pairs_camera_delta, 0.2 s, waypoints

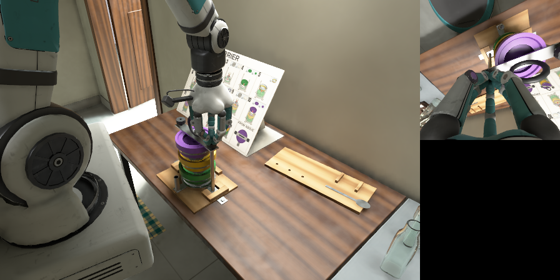R 4 -8 756, 3 82 57, 62 -47 63, 8, tips 0 -13 148, 10 -4 147, 7 9 147, -6 10 147, -11 -3 147. Base. Camera 1384, -3 -82 -57

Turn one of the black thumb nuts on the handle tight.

position x=+0 y=+3 z=+2 rotation rx=+0.9 ry=+22.0 rz=+15.6 grip=-3 thumb thumb_x=+0 thumb_y=+1 thumb_z=-1 index index_x=-1 index_y=+1 index_z=+0 middle middle_x=-1 middle_y=+0 middle_z=+0 ring ring_x=+0 ring_y=-1 ring_z=+0 little little_x=+1 little_y=+0 little_z=-1 | base forward=+0 left=+0 turn_left=+0.0
